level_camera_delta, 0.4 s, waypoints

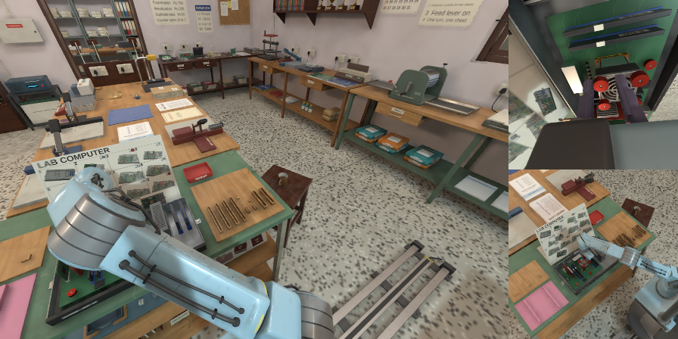R -455 571 414, 0 100 0, 55 0 -84, 30. Base. Camera 669, 0 62 79, 100 0 0

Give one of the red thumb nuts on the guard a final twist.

R499479501 B500500500
